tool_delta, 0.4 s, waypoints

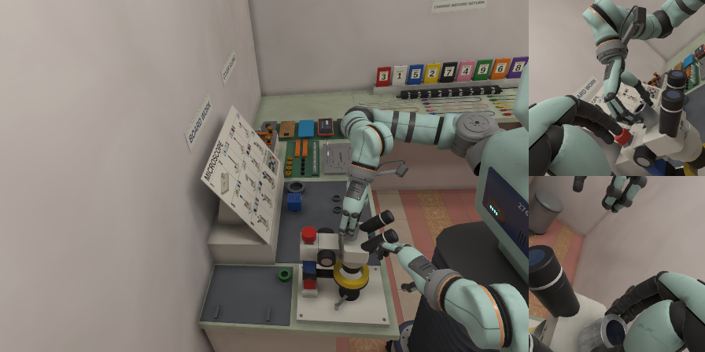R 135 591 530, -4 100 1, -56 -1 -83, 28, tips 12 18 104, 18 58 106, 4 59 105. L 183 556 381, -22 88 42, 40 47 -79, 54, tips 12 -6 105, 17 -73 105, 3 -73 105. Base. Camera 1681, -8 62 78, 99 12 0

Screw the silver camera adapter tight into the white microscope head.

R500501500500500597485t501507499i500495499m500498499 L500500500500500500501t500500500i500500500m500500500 B500500500
